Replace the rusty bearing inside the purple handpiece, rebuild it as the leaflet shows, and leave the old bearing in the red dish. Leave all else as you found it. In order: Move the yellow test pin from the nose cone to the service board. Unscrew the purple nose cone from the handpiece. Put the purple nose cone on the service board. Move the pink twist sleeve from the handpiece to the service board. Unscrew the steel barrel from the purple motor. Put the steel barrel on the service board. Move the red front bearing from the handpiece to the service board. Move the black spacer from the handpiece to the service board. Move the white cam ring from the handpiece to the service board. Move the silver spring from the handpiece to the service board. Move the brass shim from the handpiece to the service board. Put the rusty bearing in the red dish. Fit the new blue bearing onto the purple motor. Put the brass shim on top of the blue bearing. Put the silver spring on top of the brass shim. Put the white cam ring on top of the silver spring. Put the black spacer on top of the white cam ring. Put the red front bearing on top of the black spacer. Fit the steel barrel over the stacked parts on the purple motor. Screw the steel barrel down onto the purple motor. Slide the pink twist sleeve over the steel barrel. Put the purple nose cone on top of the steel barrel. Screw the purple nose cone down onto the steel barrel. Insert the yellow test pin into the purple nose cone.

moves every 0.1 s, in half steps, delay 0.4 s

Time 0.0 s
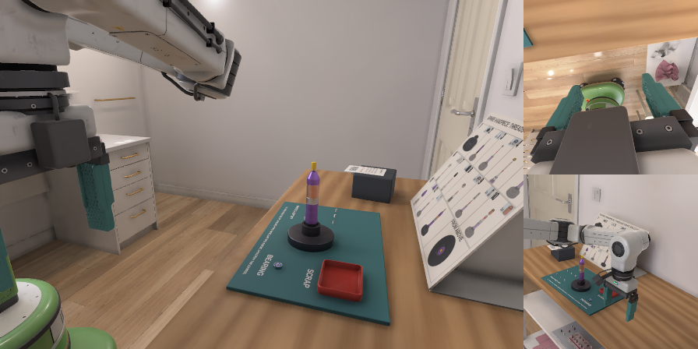C517 R452540314500600500467500405094e478495391

hold
B500503500
B498512500
B496522500
B495532501
B494540501
B493546500
B493549500
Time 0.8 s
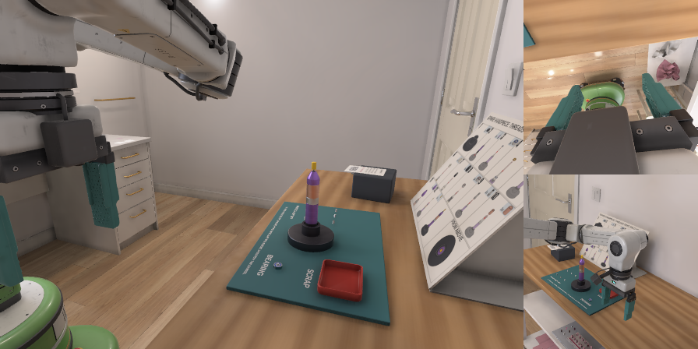C517 R453540319500600500467500405094e479495396

B493549501
R500500500 B493546501
B493541501
B495533501
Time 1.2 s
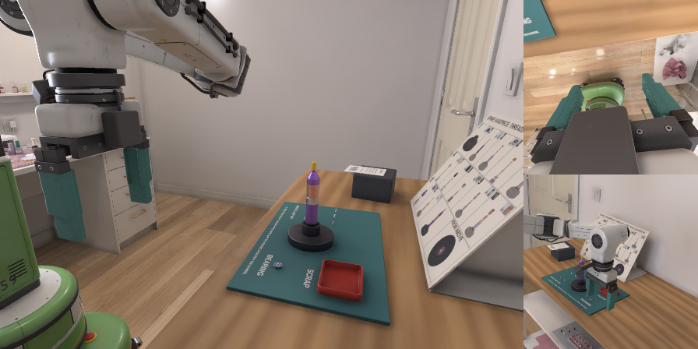C517 R457540338500600500468500405094e483495416

B497523500
B498512500
hold
hold
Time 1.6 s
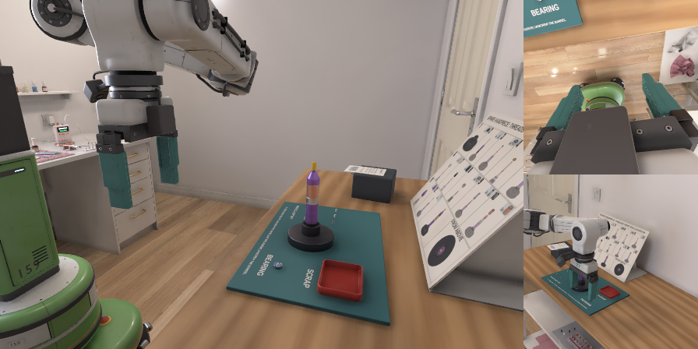C517 R461540357500600500468500405094e486495434

hold
hold
hold
R517494518499500494500e511466524 B500500500
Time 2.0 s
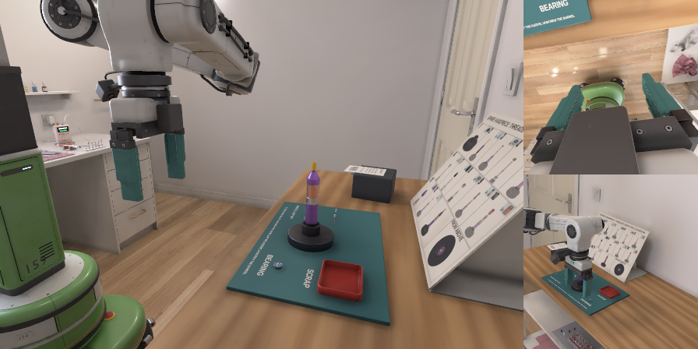C517 R461540359500600500468500405094e486495437

R536486540497500491500e515450555
R556478564494500484500
R567476576493500481500
R575474584492500478500
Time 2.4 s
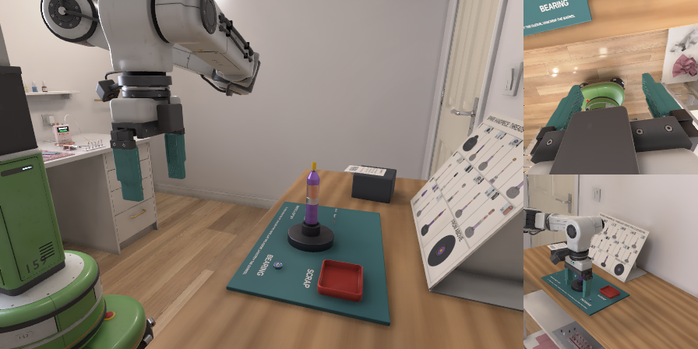C517 R462539361501600500468500405094e487492438

R578472586492500478500e481466614
R578472586493500477500
R577472587495500478500
R574472585494500480500
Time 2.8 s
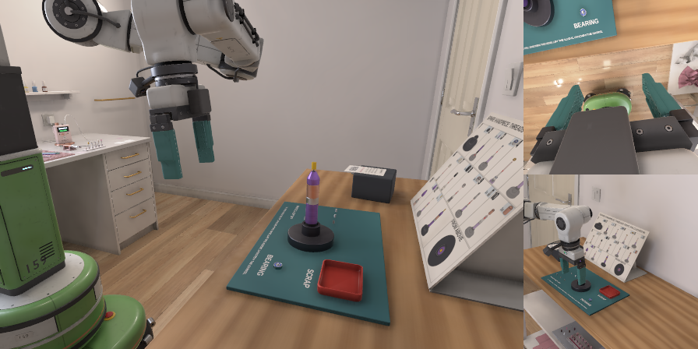C517 R476535376514599495468499405094e487486459

R572472580492500478500e451482599
R556478564495500482500
R539486544498500489500
R519492522499500494500
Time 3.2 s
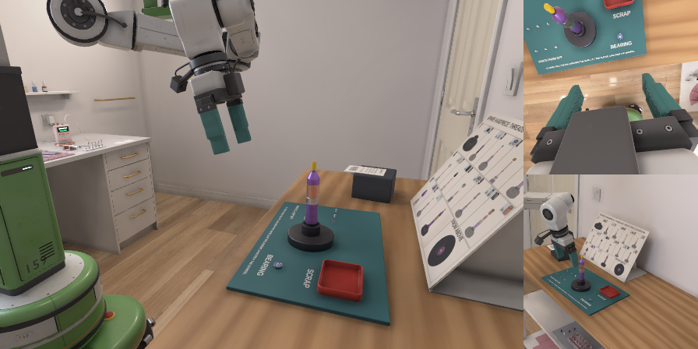C517 R492529394530595490468500405094e479480482

hold
hold
R500500500
R503504499498498496460
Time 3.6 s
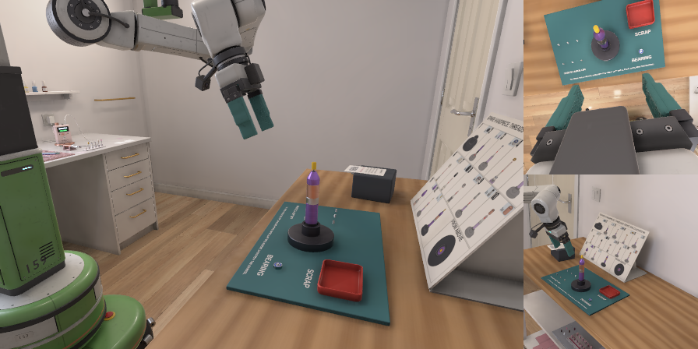C517 R501526404538591487467500405094e473478494

R514524500492498478460
R527544498486500458460
R534552496481500445500e455566533
R535548494480500439460e447578530
R532538494480500439460e441586526
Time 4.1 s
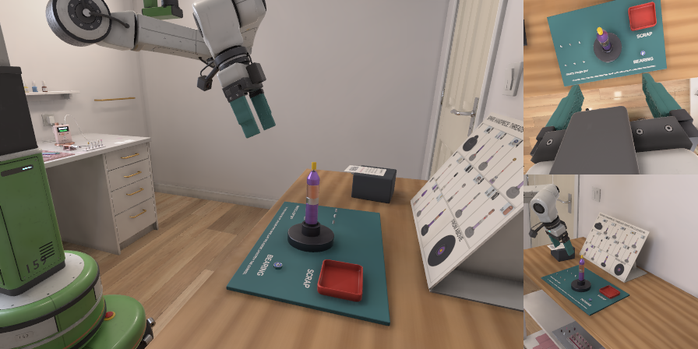C517 R502526404541590486468500405094e471481495

R530528493480500439460e432594521
R531518492478500438462e406620513
R530512491477500435500e370650500
R526506493479500437500e369640482
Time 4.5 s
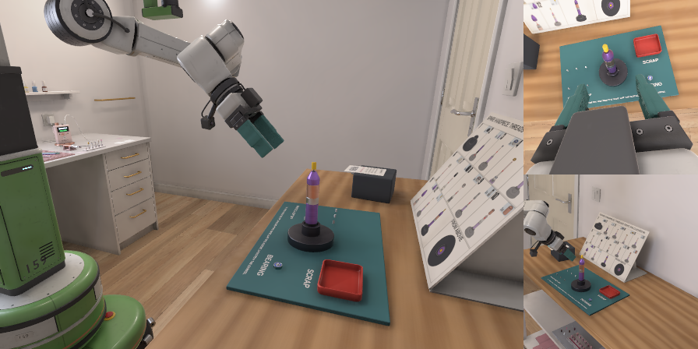C517 R509537403572565476468500405066e461496501

R522500492482500443500e393606470
R512500493489500462500
hold
R500500500498500496500
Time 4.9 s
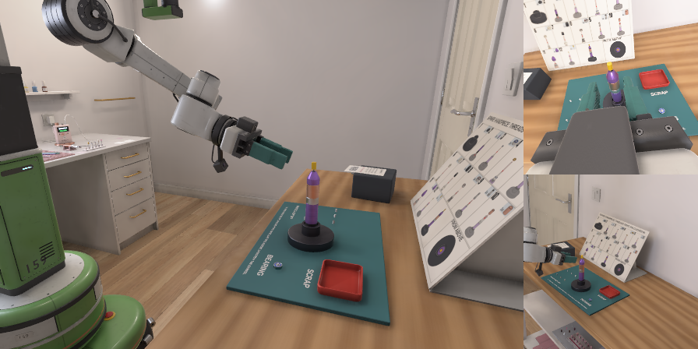C517 R516541402592523469468499405030e438523501

hold
hold
R509500497
R522500492
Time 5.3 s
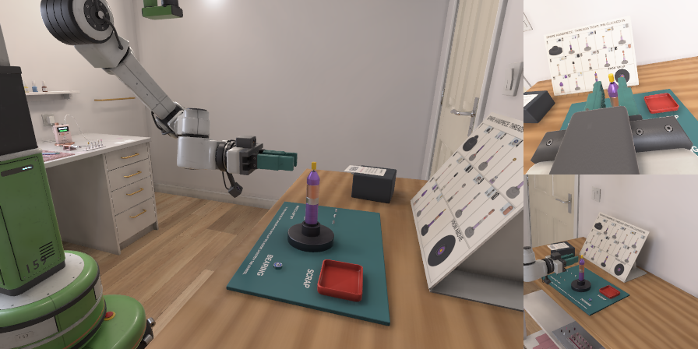C517 R518541401595500468468500405024e430531498

R531502489
R533500490
R531500489
R528500490
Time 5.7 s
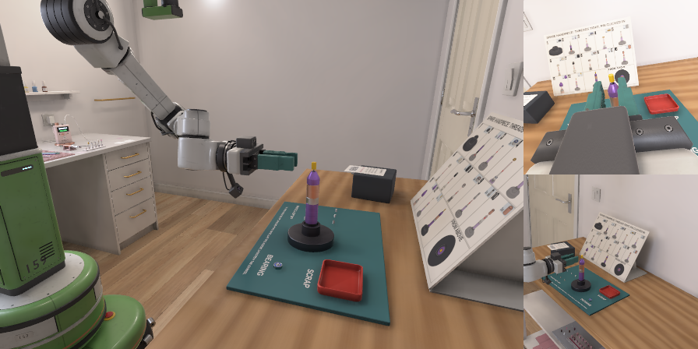C517 R520541400595500468468500405024e431531497

R519500493
hold
hold
R500500500500500500476
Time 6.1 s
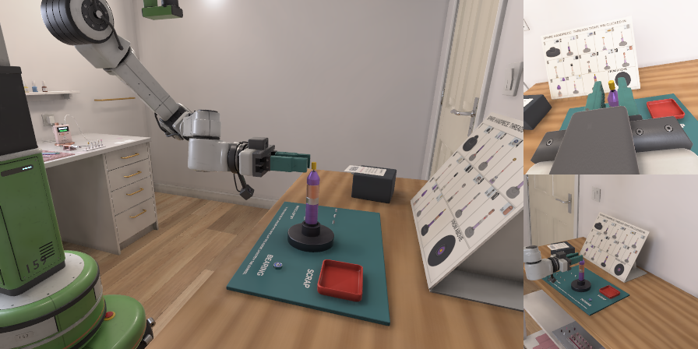C517 R526541398595500468468500405024e436532493

R500500500
hold
hold
hold
hold
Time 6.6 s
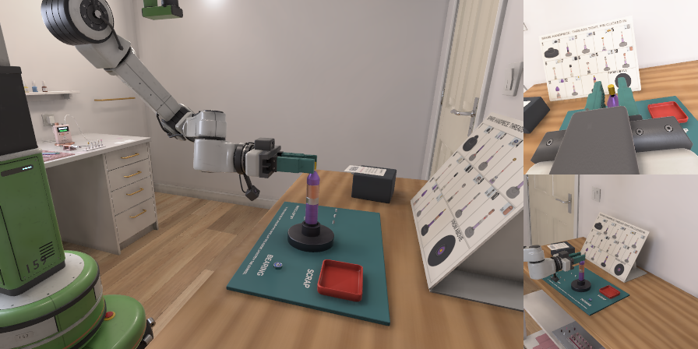C517 R528541397595500468468500405024e436532493

hold
hold
R500484500
R500470500
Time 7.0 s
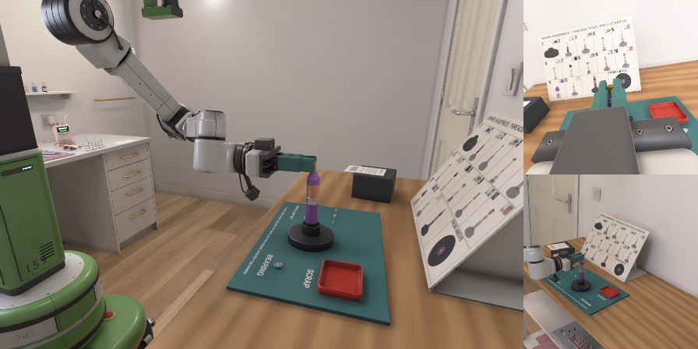C517 R528541397595500468468500405009e436532493

R500460500
R500464500
R498480499e511490505
R500492500e508494503
hold
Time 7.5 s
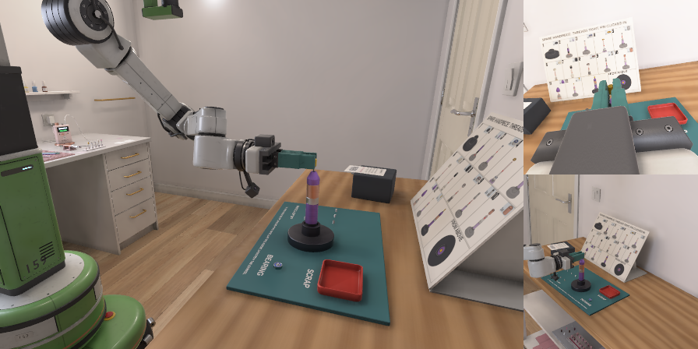C517 R528537397595500468468500405009e438530494

hold
R492506476507498519500
R484514451515498540500
R474524433519500555500e597460453
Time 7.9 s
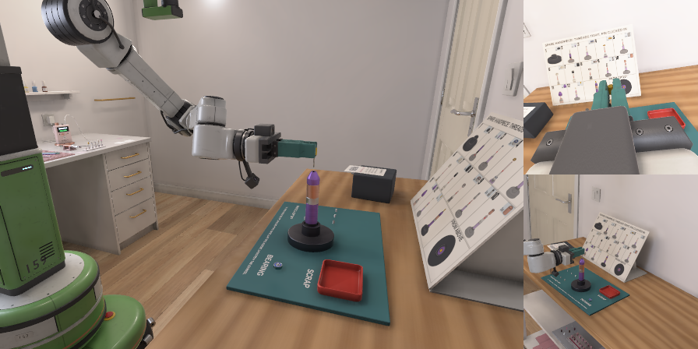C517 R528533397595500468468500405009e440529495

R470534428520500561500e597462434
R467544426519500562500e587472416
R464552427521500563500e575480405
R463556429521502563500e565484399
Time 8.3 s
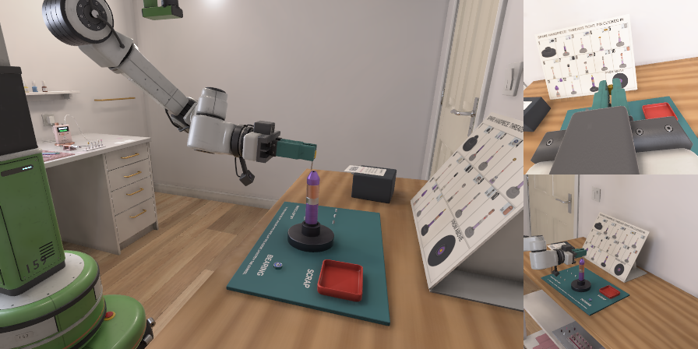C517 R526536391593519470469500405009e452524489

R463554429521502563500e555484395
R466556435519500562500e544486395
R468558442520500561500e531488399
R478564453517500556500e519492410
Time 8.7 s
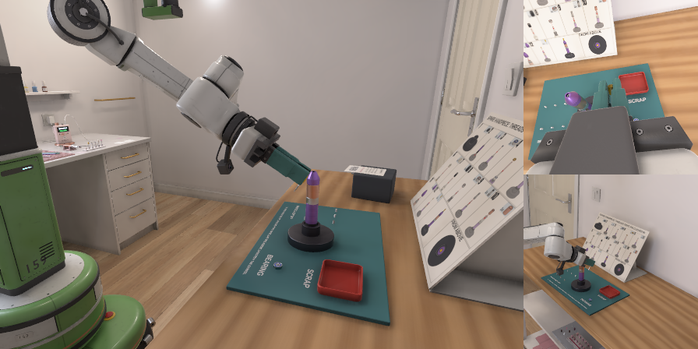C517 R519545375574562476469501405009e468519470

R489568465514500549500
R502574478514500542500
R510576485514500537500
R513568491510500533500
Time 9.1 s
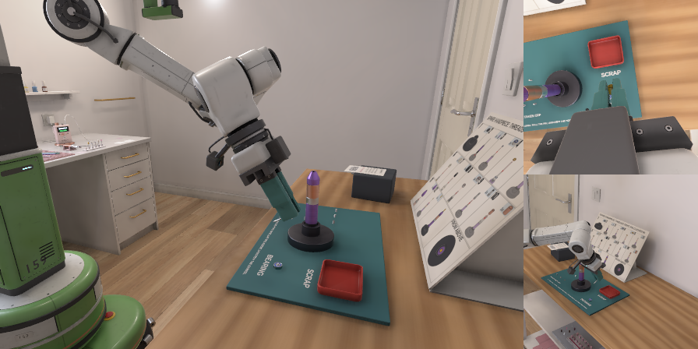C517 R512558362539591488468501405009e476516448

R512554496507500526500
R507530500
R502510501502500504500
hold
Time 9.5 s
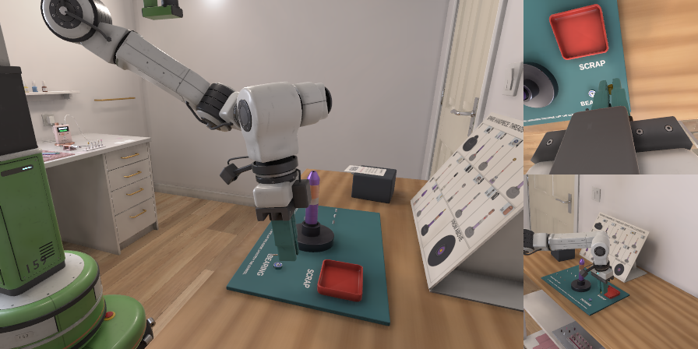C517 R513573357509600498468501405009e476516434

hold
R500512500
R500524500
R500526500
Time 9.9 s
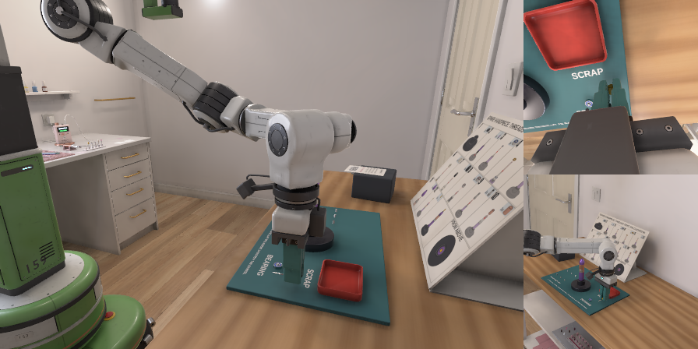C517 R514579357500600500468500405009e476515431

R502518501498500499500
R500514500
R500510500
hold
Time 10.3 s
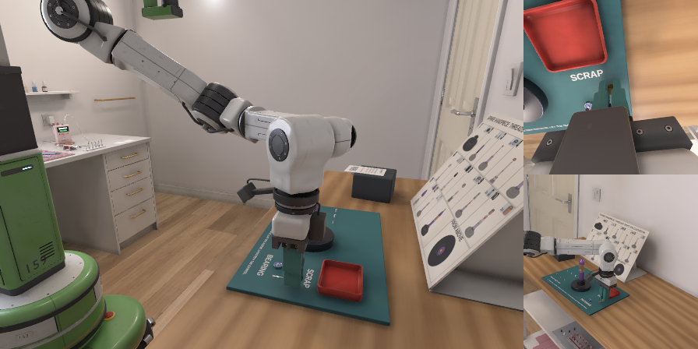C517 R514583357500600500468500405009e475517430

hold
R500510500500500500512
hold
hold
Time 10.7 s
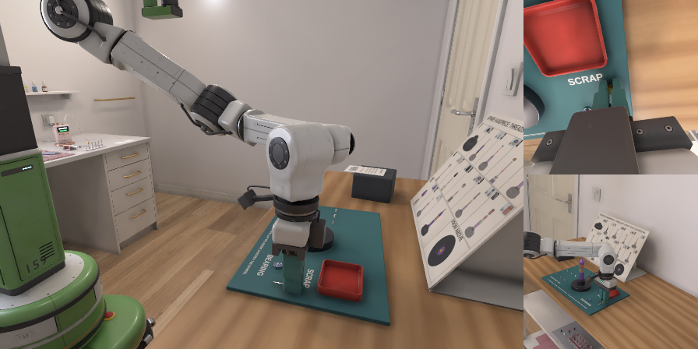C517 R514584357500600500468500405009e475517430

hold
hold
hold
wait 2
R501484503500500500517
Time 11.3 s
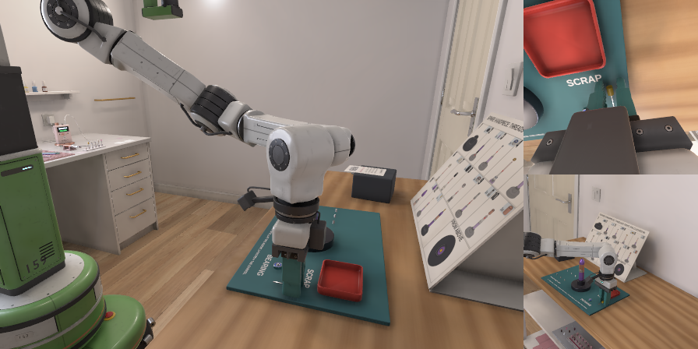C517 R514584357500600500468500405020e475517429

R500460504501506498500e513484513
R501434503500542500500e522468517
R501422506500582500500e527458517
R505418515500600500500e527454524
R507418523500604500500e528450530
R509418530502606501500
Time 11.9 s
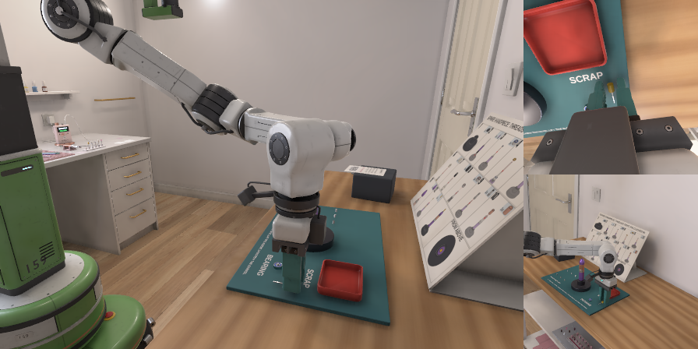C517 R514577357501600500457500410023e477514432

R511418535502606501500
R513418539500604500500
R514424542500604500500
R515436550502604501500e514450545
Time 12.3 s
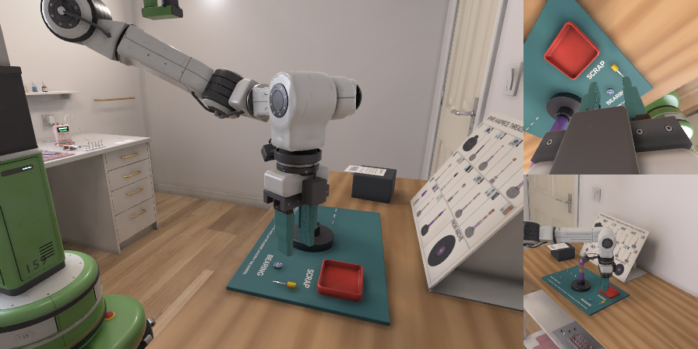C517 R515562361501600500411501455037e483504438

R517450559502606501500e511454550
R521466568500606500500e503466559
R525482576500606500500e497478560
R528492582500604500500e492482564
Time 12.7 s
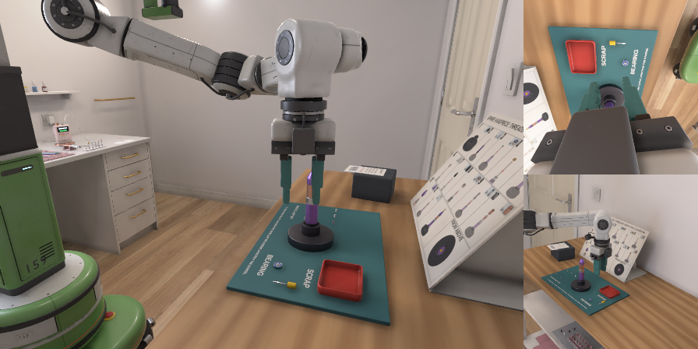C517 R518545369501600500404501529037e486494447

R526500581500604500500e491482563
R522504566500606500500
R515510547502602501500
R507516526500580500500
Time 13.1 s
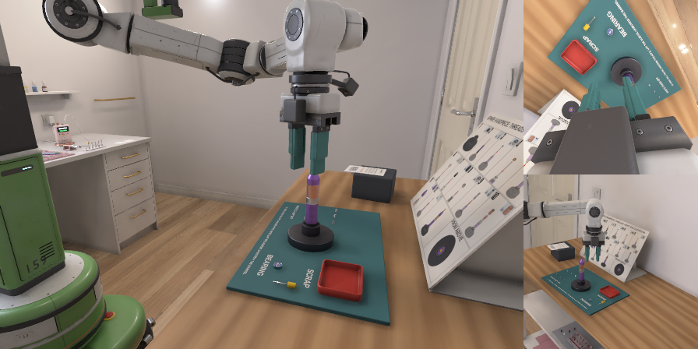C517 R523539384500600500452500588037e486488460

R504520512500554500500
R501514503501528498500
hold
R500500500500500500500
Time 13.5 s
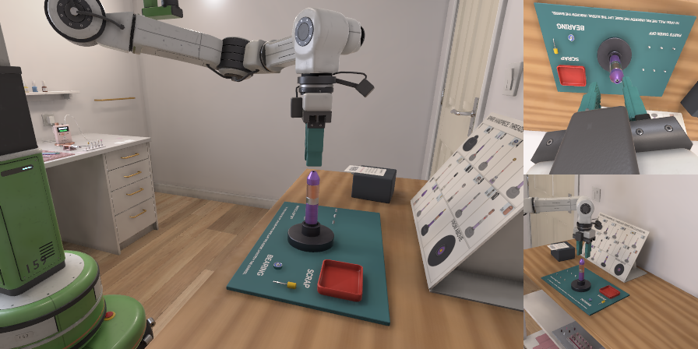C517 R527540397500600500523500597037e484486468

hold
hold
R498516499500514500500
R500532500500528500500
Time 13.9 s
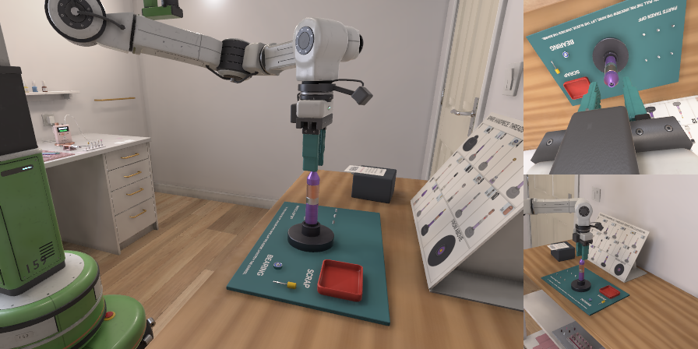C517 R527543398501600500540500592037e484487468

R500538500500534500500
R502532501500530500500
R502520501500518500500
R500508500
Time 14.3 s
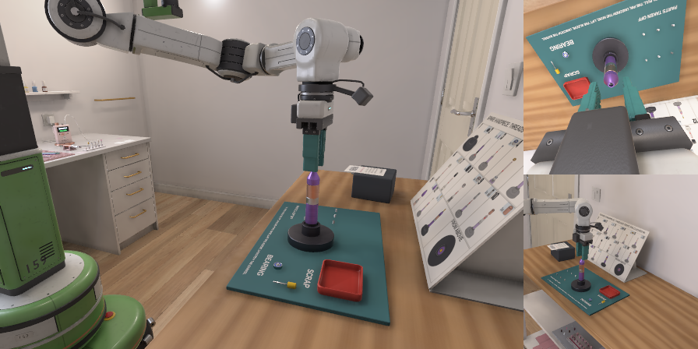C517 R527545397500600500546500589037e484489468

hold
hold
R500498500500500500463
hold
